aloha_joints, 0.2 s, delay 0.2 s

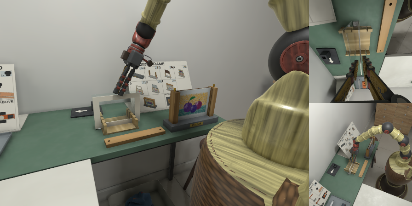R joints 10 20 22 98 41 44 -112, 624 21 958, 15 43 -89, -94 33 0, 14. Torso joints 214. Base. Camera 16 414 1163, 66 -67 -35, -71 -71 3
[0.178, 0.347, 0.381, 1.705, 0.709, 0.762, -1.950, 0.11, 0.214, 0.000, 0.000, 0.000]

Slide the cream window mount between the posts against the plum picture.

[0.175, 0.360, 0.393, 1.701, 0.717, 0.742, -1.963, 0.00, 0.214, 0.000, 0.000, 0.000]
